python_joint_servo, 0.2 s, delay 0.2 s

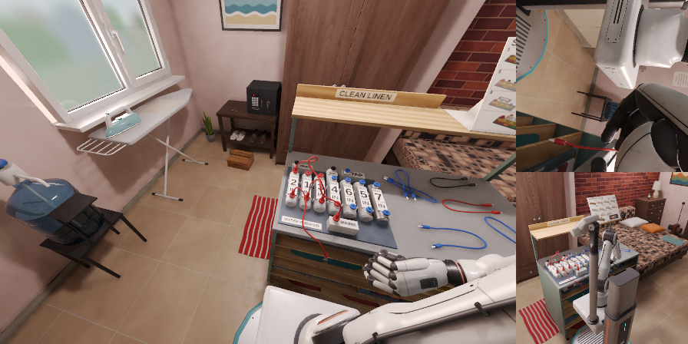R joints 59 22 121 -5 109 95, 343 -163 879, 61 53 -59, -70 71 -8, 13, tips 25 42 154, 25 90 156, 9 62 104, -14 57 93, -30 55 84. Torso joints 470. Base. Head 14 43. Camera 20 174 1541, 71 17 -69, 23 -97 0
arm.servo_j([1.032, 0.392, 2.116, -0.094, 1.896, 1.660])
arm.gripper.move(0.013)
arm.move_thumb(0.025, 0.042, 0.154)
arm.move_index(0.025, 0.090, 0.156)
arm.move_middle(0.009, 0.062, 0.104)
arm.move_ring(-0.014, 0.057, 0.093)
arm.move_little(-0.030, 0.055, 0.084)
torso.move(0.470)
base.move(0.000, 0.000, 0.000)
head.move(0.236, 0.757)

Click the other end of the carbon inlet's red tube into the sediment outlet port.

arm.servo_j([1.023, 0.463, 2.294, 0.060, 1.596, 1.578])
arm.gripper.move(0.009)
arm.move_thumb(0.024, 0.045, 0.153)
arm.move_index(0.025, 0.087, 0.155)
arm.move_middle(0.008, 0.062, 0.104)
arm.move_ring(-0.014, 0.056, 0.093)
arm.move_little(-0.030, 0.056, 0.085)
